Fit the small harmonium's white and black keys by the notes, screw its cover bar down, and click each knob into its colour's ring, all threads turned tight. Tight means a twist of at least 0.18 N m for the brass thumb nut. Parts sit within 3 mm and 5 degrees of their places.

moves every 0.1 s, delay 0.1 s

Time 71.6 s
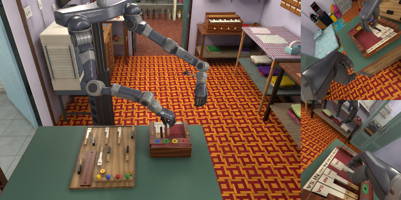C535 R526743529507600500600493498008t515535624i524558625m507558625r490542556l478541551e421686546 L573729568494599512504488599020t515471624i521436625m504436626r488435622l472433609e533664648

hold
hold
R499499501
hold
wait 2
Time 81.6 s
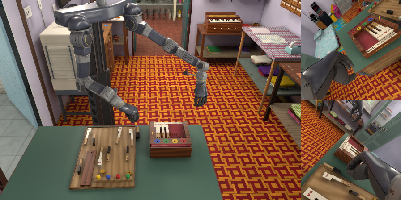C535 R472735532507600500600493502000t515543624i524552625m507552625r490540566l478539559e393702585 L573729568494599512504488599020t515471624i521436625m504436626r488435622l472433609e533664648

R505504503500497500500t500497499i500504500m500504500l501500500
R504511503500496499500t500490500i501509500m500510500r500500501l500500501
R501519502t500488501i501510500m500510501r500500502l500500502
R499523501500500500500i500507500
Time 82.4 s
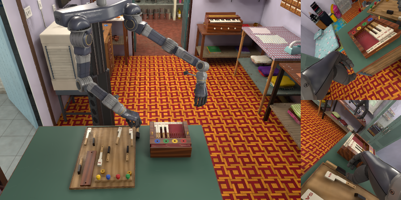C535 R474749533507600500600493506016t515531624i524562625m506562625r490540566l479539560e394702586 L573729568494599512504488599020t515471624i521436625m504436626r488435622l472433609e533664648

R499509501
R499505500
R499503500
R499502500
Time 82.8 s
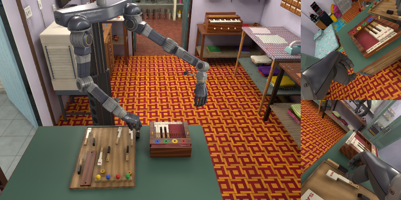C535 R474753533507600500600493506016t515531624i524562625m506562625r490540566l479539560e394702586 L573729568494599512504488599020t515471624i521436625m504436626r488435622l472433609e533664648

hold
R499500501
hold
hold
R494505497
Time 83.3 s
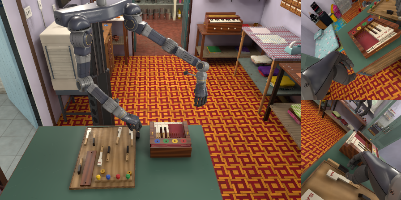C535 R474753533507600500600493505016t515531624i524562625m506562625r490540566l479539560e394702586 L573729568494599512504488599020t515471624i521436625m504436626r488435622l472433609e533664648

R490510494
R489511494
R490510494
R494511497
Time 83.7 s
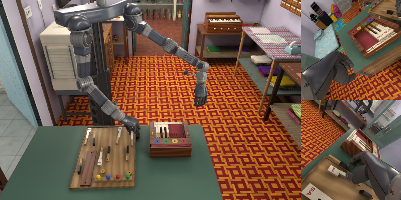C535 R471757531507600500600493505016t515531624i524562625m506562625r490540566l479539560e394702586 L573729568494599512504488599020t515471624i521436625m504436626r488435622l472433609e533664648

R497511499
R499510501
R499508501
R499505501
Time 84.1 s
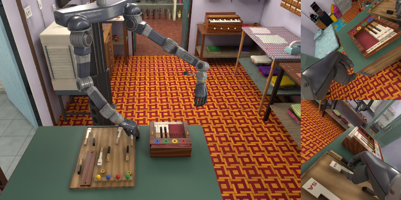C535 R470762530507600500600493505016t515531624i524562625m506562625r490540566l479539560e394702585 L573729568494599512504488599020t515471624i521436625m504436626r488435622l472433609e533664648

hold
hold
R499500501
R497501501
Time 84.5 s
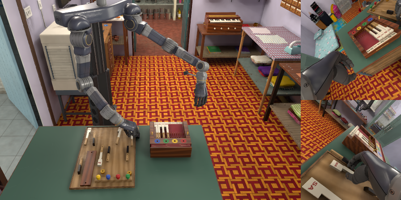C535 R470763530507600500600493506016t515531624i524562625m506562625r490540566l479539560e394702585 L573729568494599512504488599020t515471624i521436625m504436626r488435622l472433609e533664648

R495501500
R494502500
R495503501
R497502501
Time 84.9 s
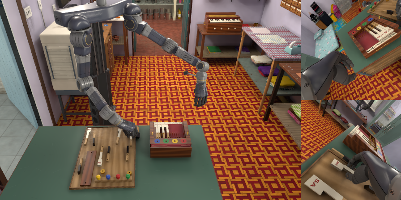C535 R468764530507600500600493505016t515531624i524562625m506562625r490540566l479539560e394702586 L573729568494599512504488599020t515471624i521436625m504436626r488435622l472433609e533664648

hold
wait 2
Rt500504500i500497500m500496500
Rt500505500m500495500
Rt500505500i500496501m500495500
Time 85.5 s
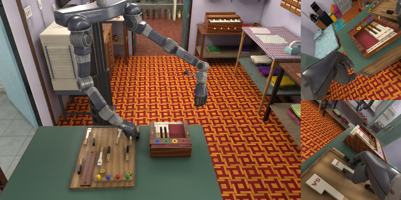C535 R468765530507600500600493505013t515533624i524561625m506560626r490540566l479539560e394702587 L573729568494599512504488599020t515471624i521436625m504436626r488435622l472433609e533664648

Ri500496501
Rt500500499i500495500m500500499
Rt500505498i499498498m500497498
Rt501511497i499497498m500495498r500500497l500500498
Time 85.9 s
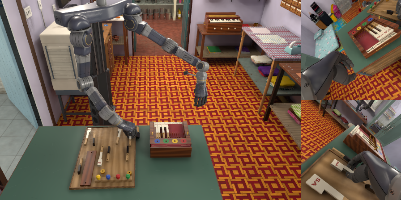C535 R468765530507600500600493505010t515534625i524558626m506558625r490540566l479539560e394702586 L573729568494599512504488599020t515471624i521436625m504436626r488435622l472433609e533664648

Rt501515496i499496498m500493498
Rm500494498r500500497l501500497
R499498501t501512496i499494498r500500497l501501497
R499495500m500493497r500500497
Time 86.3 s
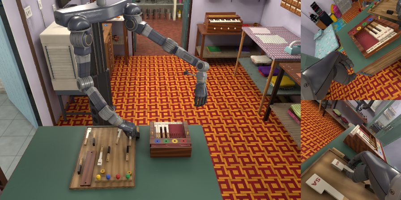C535 R468765530507600500600493505008t515536624i524559625m506558626r490540563l479539557e394702587 L573729568494599512504488599020t515471624i521436625m504436626r488435622l472433609e533664648

R499490500r500500497l500500498
R499484501r500500497l500500498
R504475501
R510467501r500501497l500501498
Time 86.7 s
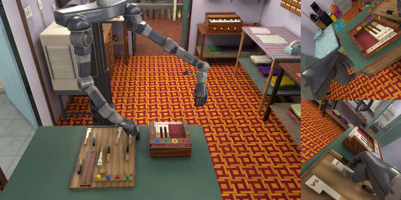C535 R468759530507600500600493505008t515536624i524559625m507558626r490540559l479540554e395702588 L573729568494599512504488599020t515471624i521436625m504436626r488435622l472433609e533664648

R521465501500501500500e491498474
R531466501
R536468501m499493497r500501499l500501498
R539470501
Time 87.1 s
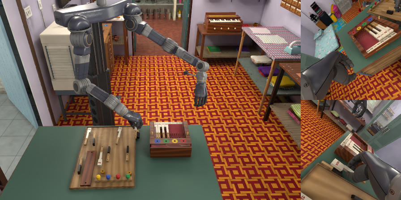C535 R479744530506600500600494505008t515536624i524559625m507558626r490541557l478541552e391702578 L573729568494599512504488599020t515471624i521436625m504436626r488435622l472433609e533664648

R542475502500502499500
R545479502r499502499
R547485502
R548490502500501499500
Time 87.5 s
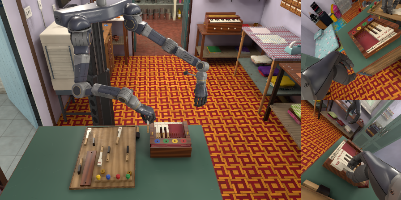C535 R498734530507600500600493503007t515536624i524559625m506558626r490543556l478542551e396696558 L573729568494599512504488599020t515471624i521436625m504436626r488435622l472433609e533664648

R549495501500502499500
R548499501
R544502501500502499500
R539504500
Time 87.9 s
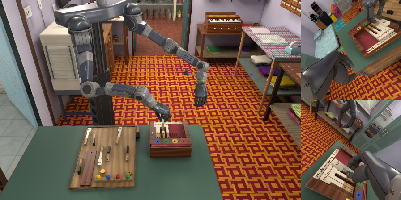C535 R520733530507600500600493502007t515536624i524559625m506558626r489543556l478542551e413688545 L573729568494599512504488599020t515471624i521436625m504436626r488435622l472433609e533664648

R527508500
R515513500
R505517500
R501518499
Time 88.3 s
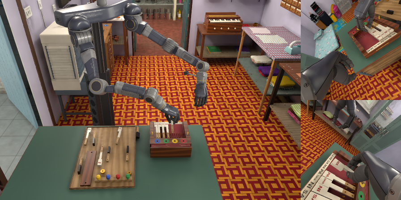C535 R532737530507600500600493501007t515536624i524559625m506558626r489543556l478542551e426682544 L573729568494599512504488599020t515471624i521436625m504436626r488435622l472433609e533664648

R499517499500501500500
R498514500
hold
R498502501
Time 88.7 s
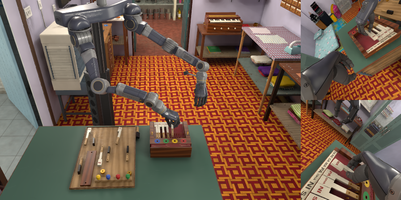C535 R532744529507600500600493500007t515536624i524559625m506558626r489543556l478542551e428683546 L573729568494599512504488599020t515471624i521436625m504436626r488435622l472433609e533664648

hold
hold
hold
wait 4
R498500501499498499500
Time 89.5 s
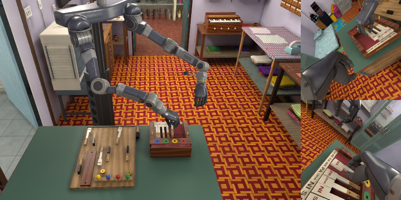C535 R532744530507600500600493500007t515536624i524559625m506558626r489543556l478542551e427683546 L573729568494599512504488599020t515471624i521436625m504436626r488435622l472433609e533664648

R498501501498495499500
R498501501498495500500
R498501501498497500500
R498502501
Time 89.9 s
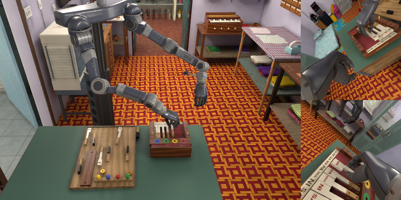C535 R532745530507600498600493506007t515536624i524559625m506558626r489543556l478542551e428683546 L573729568494599512504488599020t515471624i521436625m504436626r488435622l472433609e533664648

R499503501e503497498
R499504501
R498504500
R498505500
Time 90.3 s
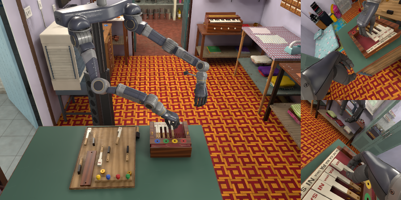C535 R532747530508600497600493506007t515536624i524559625m506558626r489543556l478542551e428682545 L573729568494599512504488599020t515471624i521436625m504436626r488435622l472433609e533664648

R499504500
R499502501
hold
hold
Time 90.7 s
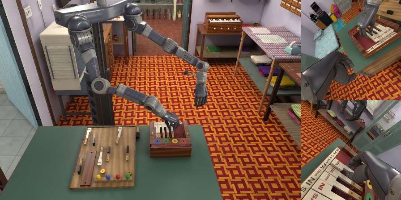C535 R532748530508600497600493506007t516536624i524559625m506558626r489543556l478542551e428683546 L573729568494599512504488599020t515471624i521436625m504436626r488435622l472433609e533664648

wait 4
R498498501
hold
hold
hold
R498500500t500506498i500497499m500496498
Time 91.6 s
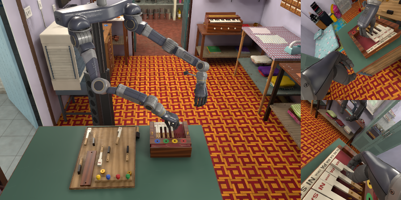C535 R532748530508600497600493506007t516536624i524559625m506558626r489543556l478542551e428683546 L573729568494599512504488599020t515471624i521436625m504436626r488435622l472433609e533664648

Rt501500500i500500501m500499500
Rt500499500i500502500m500502500
R499498501t500498500i500503500m500503500
R498491501t500497500i500504500m500504500
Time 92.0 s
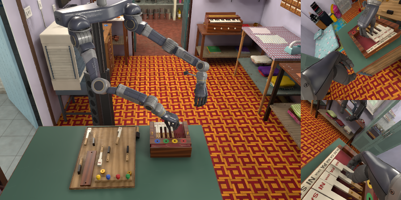C535 R532748529508600497600493506010t516534625i524560626m507559626r489543556l478542551e428683546 L573729568494599512504488599020t515471624i521436625m504436626r488435622l472433609e533664648

R498481501t500496500i500505500m500505500r500499502l500499501
R496470501i500502500r501497504l501498505
R491464500r500499505l500499504
R475471500r500499503l501498504
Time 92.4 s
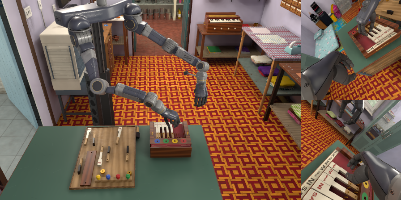C535 R531741530508600497600492506019t516530625i524564626m507564626r490542558l478540552e426683544 L573729568494599512504488599020t515471624i521436625m504436626r488435622l472433609e533664648

R458483500t499499500r500500502l501499504
R448493500501500500500r500500502l501499504e456518509
R444498501r500500502l500501503e455519516
R444500501r500500502l500500502e458520524
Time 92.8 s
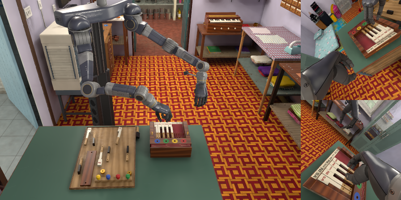C535 R516732530508600497600492506020t515530624i524564626m507565626r490541562l479539558e410689546 L573729568494599512504488599020t515471624i521436625m504436626r488435622l472433609e533664648

R444501501501501501500r500500502e463519532
R444501501r500500502e468517539
R444501501
R445502500r500499501
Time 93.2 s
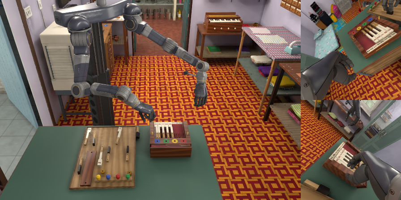C535 R492732531508600498600492504020t515529625i524564626m507565626r490541564l478539560e393698562 L573729568494599512504488599020t515471624i521436625m504436626r488435622l472433609e533664648

R445504501501500501500r500499501
R444506501
R445508501
R446511501
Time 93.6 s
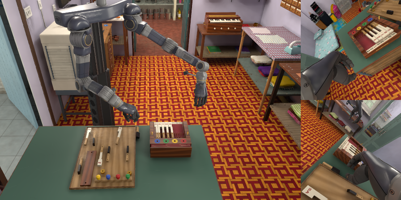C535 R468733531508600499600492504020t515529625i524564626m507565626r490540566l478539560e394702588 L573729568494599512504488599020t515471624i521436625m504436626r488435622l472433609e533664648

R446513501501500501500
R446516501
R446518501
R446519501501500501500e503499502
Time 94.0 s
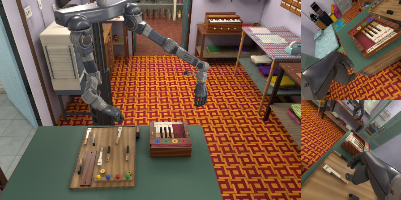C535 R445739532508600499600492503020t515529625i524564626m507565626r490540566l478539560e407701602 L573729568494599512504488599020t515471624i521436625m504436626r488435622l472433609e533664648

R447519500e497501496
R448519500
R450518500
R459515501
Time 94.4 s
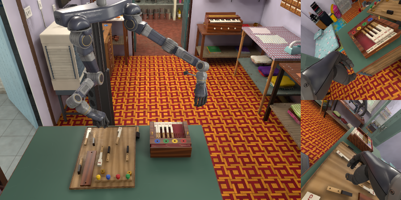C535 R422747533508600500600492503020t515529625i524564626m507565626r490540566l478539560e408701601 L573729568494599512504488599020t515471624i521436625m504436626r488435622l472433609e533664648

R468512501
R477508500
R485505500500501501500
R492503501
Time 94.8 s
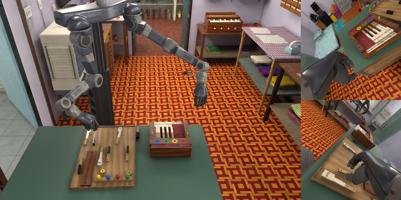C535 R407752533508600500600492503020t515529625i524564626m507565626r490540566l478539560e406702597 L573729568494599512504488599020t515471624i521436625m504436626r488435622l472433609e533664648

R496501501
R497500500
hold
R498500501
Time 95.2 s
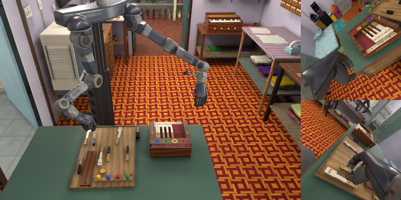C535 R405753533507600500600493502020t515529625i524564626m507565626r490540566l478539560e406702597 L573729568494599512504488599020t515471624i521436625m504436626r488435622l472433609e533664648

R499500501
hold
hold
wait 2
R500500501
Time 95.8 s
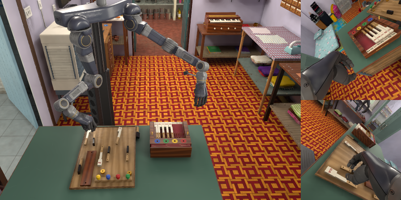C535 R405753533507600500600493502020t515529625i524564626m507565626r490540566l478539560e406702597 L573729568494599512504488599020t515471624i521436625m504436626r488435622l472433609e533664648

hold
R500500500
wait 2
R493505501t500501500i500498500m500498500
R488510501t501506499i499496499m500496499r500500499l500501499
R487511500t500501500i500498500m500499500r500500501l501500500
